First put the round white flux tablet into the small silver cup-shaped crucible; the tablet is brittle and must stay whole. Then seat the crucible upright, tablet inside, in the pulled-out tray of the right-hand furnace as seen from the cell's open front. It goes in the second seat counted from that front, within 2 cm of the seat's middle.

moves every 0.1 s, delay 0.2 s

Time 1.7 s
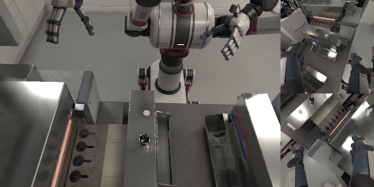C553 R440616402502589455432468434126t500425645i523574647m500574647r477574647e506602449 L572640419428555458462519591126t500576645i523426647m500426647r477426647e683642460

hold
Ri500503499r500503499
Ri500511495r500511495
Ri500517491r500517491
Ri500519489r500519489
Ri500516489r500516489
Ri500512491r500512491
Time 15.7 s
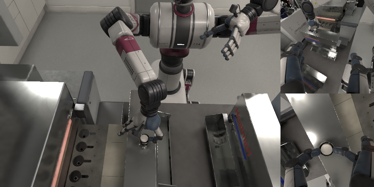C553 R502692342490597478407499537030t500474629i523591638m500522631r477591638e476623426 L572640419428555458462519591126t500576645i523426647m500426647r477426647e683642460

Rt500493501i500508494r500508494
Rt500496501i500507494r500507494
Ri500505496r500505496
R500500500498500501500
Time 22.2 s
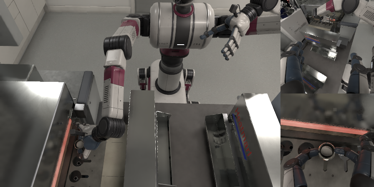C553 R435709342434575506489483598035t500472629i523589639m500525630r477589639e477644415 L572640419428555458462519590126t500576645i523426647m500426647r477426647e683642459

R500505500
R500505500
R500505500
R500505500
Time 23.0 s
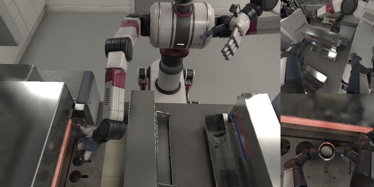C553 R435712342434575505489483598035t500472628i523589639m500525630r477589639e477645415 L572640419428555458462519591126t500576645i523426647m500426647r477426647e683642460

hold
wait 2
R500499500m500497500
Rt500501500m500499500
Rt500499500m500501500
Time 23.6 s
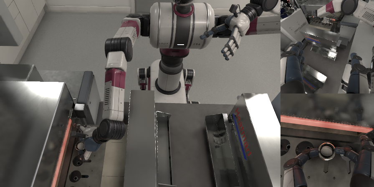C553 R435712342434575506489483598035t500472628i523589639m500525631r477589639e477645415 L572640419428555458462519591126t500576645i523426647m500426647r477426647e683642459

R500499500t500498500m500502499
Rt500496500m500503499
R500497500t500495500m500504500
R500493501500499500500t500493505i500506496m500510508r500506496
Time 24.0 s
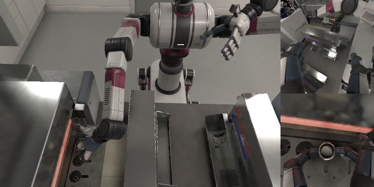C553 R435711342434575506489483598039t500470628i523589639m500527630r477589639e477645415 L572640419428555458462519591126t500576645i523426647m500426647r477426647e683642460

R502487501500498500500t500490512i500509493m500517516r500509493
R505479502499497500500t500479515i500510492m500521514r500510492
R510474504498494500500i500508494r500508494
R516469507496490501500m500507502
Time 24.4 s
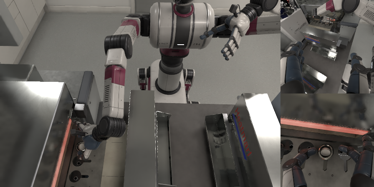C553 R436706343433575503487483598070t500458639i523597634m500546645r477597634e477640417 L572640419428555458462519591126t500576645i523426647m500426647r477426647e683642459

R522466510495487501500i500503498r500503498
R526464511495485501500t500499500m500501500
R526467511495485500500
R519473509496487500500e506467528
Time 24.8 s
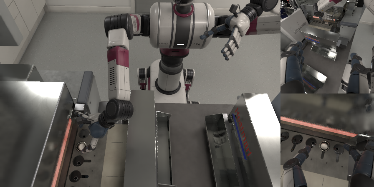C553 R445692346433573486469490595089t500445645i523603629m500552647r477603629e479621428 L572640419428555458462519591126t500576645i523426647m500426647r477426647e683642459

R511479506497491500500e504478520
R505488502498495500500
hold
hold
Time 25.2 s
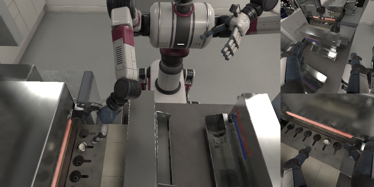C553 R451683348436572473456494590089t500446645i523602629m500553646r477603629e480610437 L572640419428555458462519591126t500576645i523426647m500426647r477426647e683642460

hold
hold
hold
hold
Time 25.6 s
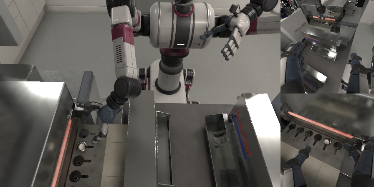C553 R451683348436572473456494590089t500446645i523602629m500553646r477603629e480610437 L572640419428555458462519591126t500576645i523426647m500426647r477426647e683642460

hold
hold
hold
hold
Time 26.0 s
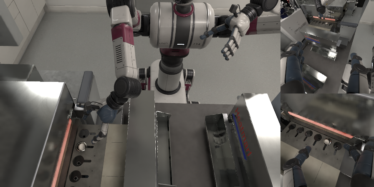C553 R451683348436572473456494590089t500446645i523602629m500553646r477603629e480610437 L572640419428555458462519591126t500576645i523426647m500426647r477426647e683642460

hold
hold
hold
hold
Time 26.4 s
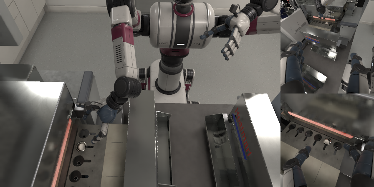C553 R451683348436572473456494590089t500446645i523602629m500553646r477603629e480610437 L572640419428555458462519591126t500576645i523426647m500426647r477426647e683642460

done
